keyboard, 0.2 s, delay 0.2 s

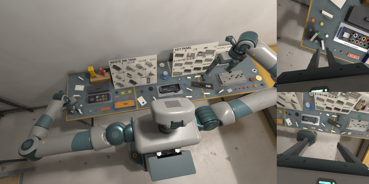R 497 770 460, 0 100 0, 99 0 16, 128. L -536 1150 319, 1 100 -1, 80 0 61, 28. Base. Camera 1265, -1 92 38, 100 1 0

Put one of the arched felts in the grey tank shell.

-
